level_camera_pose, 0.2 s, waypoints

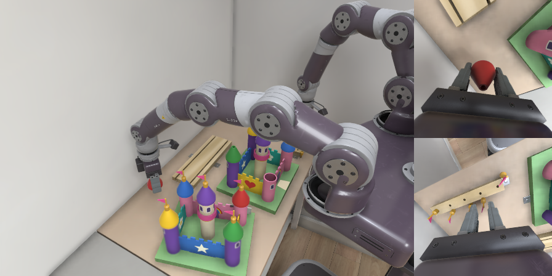R 361 703 992, 0 100 1, -68 0 -73, 25. L -204 707 710, 0 100 0, 34 0 -94, 51. Base. Camera 784, -2 59 81, 100 3 0
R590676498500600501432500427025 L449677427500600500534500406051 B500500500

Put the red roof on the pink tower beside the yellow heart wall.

L453666427501600500534499406047
